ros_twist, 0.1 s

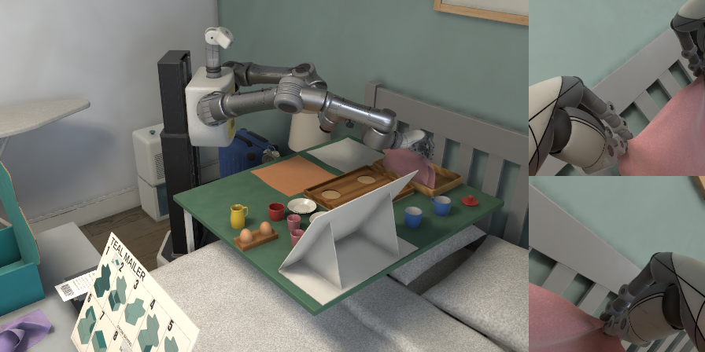R 891 -360 157, 57 18 -80, 76 25 60, 0, tips 18 46 135, 27 54 136, 4 52 135, -11 51 132. L 765 -220 170, 51 12 -85, -83 -18 -53, 0, tips 19 -54 130, 28 -62 136, 5 -59 135, -11 -54 132. Base. Camera 449 -2114 978, -8 88 -47, 100 8 -1

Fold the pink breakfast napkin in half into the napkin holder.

right_twist: {linear: {x: 0.013, y: 0.007, z: -0.019}, angular: {x: 0.00, y: 0.00, z: 0.00}}
right_gripper: {position: 0.000}
right_thumb: {thumb_x: 0.000, thumb_y: 0.000, thumb_z: 0.000}
right_index: {index_x: 0.000, index_y: 0.000, index_z: 0.000}
right_middle: {middle_x: 0.000, middle_y: 0.000, middle_z: 0.000}
right_ring: {ring_x: 0.000, ring_y: 0.000, ring_z: 0.000}
left_twist: {linear: {x: 0.005, y: 0.008, z: -0.023}, angular: {x: 0.00, y: 0.00, z: 0.00}}
left_gripper: {position: 0.000}
left_thumb: {thumb_x: 0.000, thumb_y: 0.000, thumb_z: 0.000}
left_index: {index_x: 0.000, index_y: 0.000, index_z: 0.000}
left_middle: {middle_x: 0.000, middle_y: 0.000, middle_z: 0.000}
left_ring: {ring_x: 0.000, ring_y: 0.000, ring_z: 0.000}
cmd_vel: {linear: {x: 0.000, y: 0.000}, angular: {z: 0.00}}
